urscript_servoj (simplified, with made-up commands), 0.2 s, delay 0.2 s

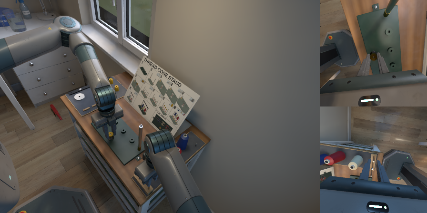R joints 82 55 -85 129 -95 91 -19, 470 -261 132, 0 0 -100, -100 -5 0, 22. L joints 94 22 -112 119 -97 70 7, 471 53 58, 0 0 -100, 100 -3 0, 25. Torso joints 665. Base. Camera 269 -418 798, 52 46 -72, 75 -64 13
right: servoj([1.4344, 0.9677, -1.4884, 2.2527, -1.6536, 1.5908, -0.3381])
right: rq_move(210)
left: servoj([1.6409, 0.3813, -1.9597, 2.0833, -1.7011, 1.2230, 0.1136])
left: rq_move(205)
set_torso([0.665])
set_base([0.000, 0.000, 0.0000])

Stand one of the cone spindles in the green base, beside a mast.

right: servoj([1.4339, 0.9678, -1.4886, 2.2529, -1.6545, 1.5901, -0.3380])
left: servoj([1.6764, 0.3667, -2.0036, 2.0832, -1.6854, 1.1782, -0.9476])
left: rq_move(255)
set_base([0.000, 0.000, -0.0003])
